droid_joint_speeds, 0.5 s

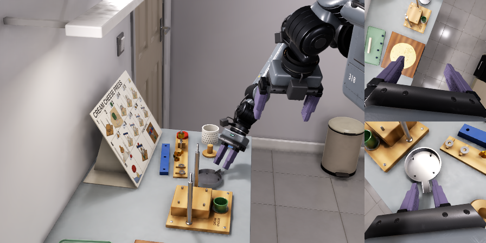R joints -5 81 -52 106 -2 -2 -125, 352 -382 42, 51 37 -78, 59 -81 0, 33. L joints 133 56 -101 125 -73 39 -107, 379 173 504, 1 -35 -94, -99 9 -4, 94. Torso joints 586. Base. Camera 729 1018 907, -14 -89 -44, -99 15 3

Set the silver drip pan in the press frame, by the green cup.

[0.02, -0.12, -0.01, -0.11, -0.03, 0.01, -0.07, 0.65, 0.00, 0.00, 0.00, 0.00, 0.00, 0.00, 0.00, 0.00, 0.000, 0.000, 0.000, 0.000]
